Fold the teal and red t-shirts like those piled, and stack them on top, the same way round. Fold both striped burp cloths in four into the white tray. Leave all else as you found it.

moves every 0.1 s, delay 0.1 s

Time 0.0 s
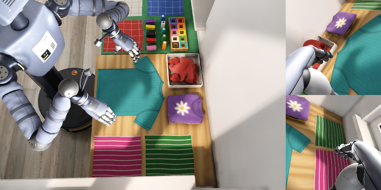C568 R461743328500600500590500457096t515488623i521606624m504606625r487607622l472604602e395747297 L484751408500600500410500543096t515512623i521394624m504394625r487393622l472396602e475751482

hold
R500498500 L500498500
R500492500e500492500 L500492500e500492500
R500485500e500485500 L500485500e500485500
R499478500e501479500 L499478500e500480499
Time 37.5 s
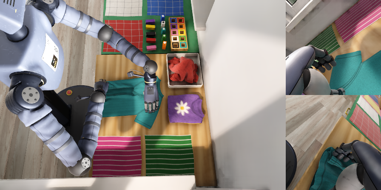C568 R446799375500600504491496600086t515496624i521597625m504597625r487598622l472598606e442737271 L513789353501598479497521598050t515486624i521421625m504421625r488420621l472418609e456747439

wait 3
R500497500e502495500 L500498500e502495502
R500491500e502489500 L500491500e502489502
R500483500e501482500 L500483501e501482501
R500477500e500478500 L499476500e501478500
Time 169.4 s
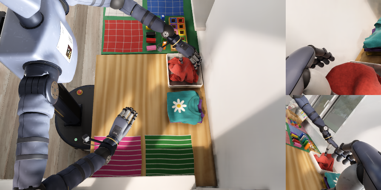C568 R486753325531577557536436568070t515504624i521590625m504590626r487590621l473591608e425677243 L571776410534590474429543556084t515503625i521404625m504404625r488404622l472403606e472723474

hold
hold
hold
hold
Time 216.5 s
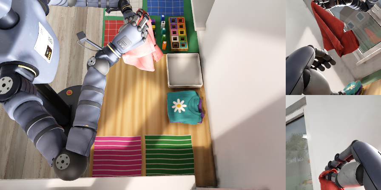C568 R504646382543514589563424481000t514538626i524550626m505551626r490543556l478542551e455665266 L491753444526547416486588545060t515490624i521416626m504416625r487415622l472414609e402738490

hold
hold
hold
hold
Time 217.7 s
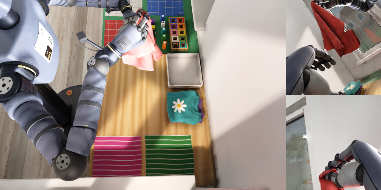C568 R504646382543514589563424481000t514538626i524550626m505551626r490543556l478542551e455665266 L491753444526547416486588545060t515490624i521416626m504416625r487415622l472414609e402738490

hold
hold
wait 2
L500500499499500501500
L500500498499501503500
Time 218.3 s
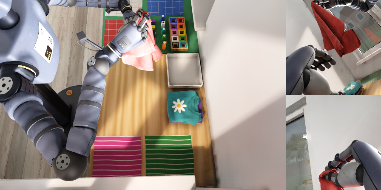C568 R504646382543514589563424481000t514538626i524550626m505551626r490543556l478542551e455665266 L491753444526547416486588545060t515490624i521416626m504416625r487415622l472414609e402738490

L499500497498501506500
L499500496498502508500
L498501494497503511500e502502496
L498501492496503514500e502504495
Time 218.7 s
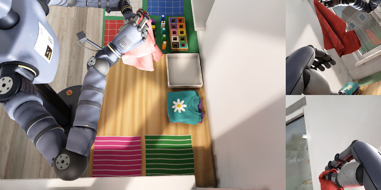C568 R504646382543514589563424481000t514538626i524550626m505551626r490543556l478542551e455665266 L490753443521547414480588543060t515490624i521416626m504416625r487415622l472414609e403738490

L498501490495503517500e502504495
L498500490494504520500e503503496
R500499500 L497500489493505522500e504503495
L497500488493506524500e504503495
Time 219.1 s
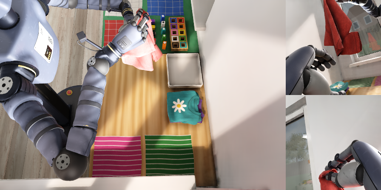C568 R504646382543514589563424481000t514538626i524550626m505551626r490543556l478542551e455665266 L489754439505543410461584538060t515490624i521416626m504416625r487415622l472414609e404739488

L498499486493506526500e504504494
L499499485493506528500e504504494
L499498485492507530500e505504493
L499497484492508532500e505504493
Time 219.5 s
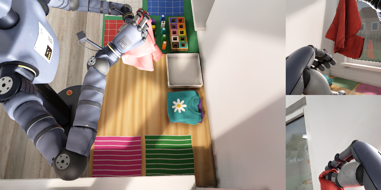C568 R504646382543514589563424481000t514538626i524550626m505551626r490543556l478542551e455664266 L487753433482530406434567534060t515490624i521416626m504416625r487415622l472414609e406741486

L500497484492508533500e505504493
L502497484492508534500e505504493
L503497483492508535500e506504492
L504497482493509535500e506504492
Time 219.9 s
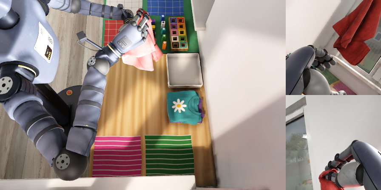C568 R504646382543514589563424481000t514538626i524550626m505551626r490543556l478542551e455664266 L487751426462504407413534537060t515490624i521416626m504416625r487415622l472414609e408743483

L505497483493509536500e506504492
L505498483493509536500e505504492
L506498482494509536500e505503492
L506499482494509535500e506503492
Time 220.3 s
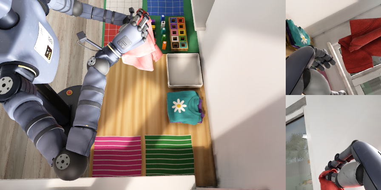C568 R504646382543514589563424481000t514538626i524550626m505551626r490543556l478542551e455665266 L489748419457471415412491547060t515490624i521416626m504416625r487415622l472414609e411744479

L507500482494509534500e506503492
L507501482495509534500e506503492
L507501483496508532500e505502492
L507502483497508531500e505502492
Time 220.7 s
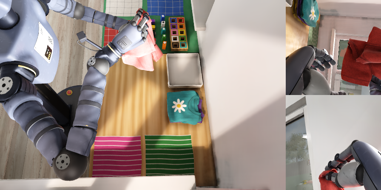C568 R504646382543514589563424481000t514538626i524550626m505551626r490543556l478542551e455665266 L492747411468443424434456561060t515490624i521416626m504416625r487415622l472414609e414746475

L506502484497508529500e505502493
L505503484497508527500e505502494
L505503485498507525500e505502494
L504503486499506523500e504501495
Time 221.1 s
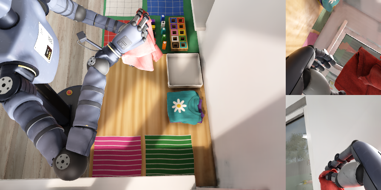C568 R504646382543514589563424481000t514538626i524550626m505551626r490543556l478542551e455664266 L496748404488429430466437570060t515490624i521416626m504416625r487415622l472414609e416747472

L503502488499506521500e503501495
L503502489499505518500
L502503490499504515500
L502503492499503513500
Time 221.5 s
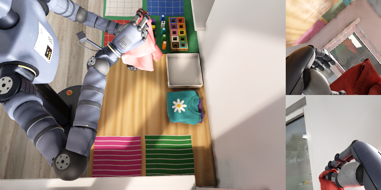C568 R504646382543514589563424481000t514538626i524550626m505551626r490543556l478542551e455664266 L498749399504427432493432573060t515490624i521416626m504416625r487415622l472414609e418747470

L501502494499503510500
L500501496500502507500
L500500498500501504500
hold
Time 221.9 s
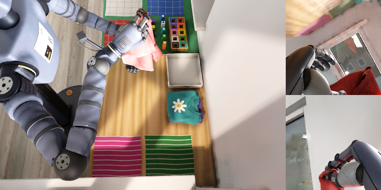C568 R504646382543514589563424481000t514538626i524550626m505551626r490543556l478542551e455664266 L499750396513427433507433574060t515490624i521416626m504416625r487415622l472414609e419747470

L500500500
hold
hold
L500499492498502501500t500495500i500502500m500503500r500503500l500504500
L499498485496505502500t500488500i500511500m500512500r500512500l500512500
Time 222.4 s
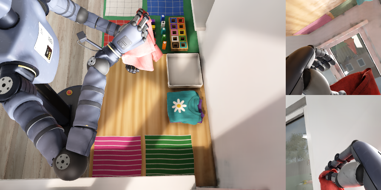C568 R504646382543514589563424481000t514538626i524550626m505551626r490543556l478542551e455664266 L499750396514427433508433574060t515490624i521416626m504416625r487416622l472414609e419747470

L499497483495506502500l500506500
L500497485495505502500t500496500i500502500m500501500r500505500l500504500
L500496487495505502500t501486498i500506499m500502499r500502500l500503500
L500494490495505502500t500501500i500503499m500501500l500503500
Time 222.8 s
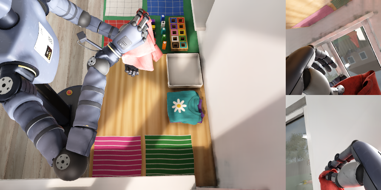C568 R504646382543514589563424481000t514538626i524550626m505551626r490543556l478542551e455664266 L499749389511423438516440578041t515480624i521424626m504424625r487426622l472423609e423748464

L500492492t500493499i500508499m500505500
L500490494t499505501i500499500m500502500
L501488495
L502486496
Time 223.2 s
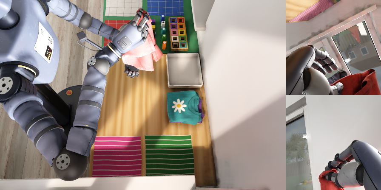C568 R504646382543514589563424481000t514538626i524550626m505551626r490543556l478542551e455664266 L499745386510421440520443579032t515476624i521430625m504428625r487427622l472425609e425748461

L502483497
L502483498
L501489499
hold
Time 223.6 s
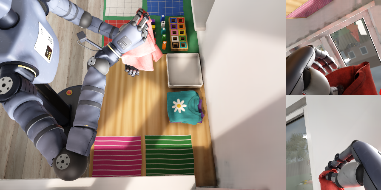C568 R504646382543514589563424481000t514538626i524550626m505551626r490543556l478542551e455664266 L500738384510421440520443579036t515479624i521428625m504428625r487427622l472425609e425747462

hold
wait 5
L500498500t500497500i500502500m500503500r500503500l500504500
L501497499t500495500i500504500m500504500r500505500l500505500
Lt500495500m500504500r500505500l500505500
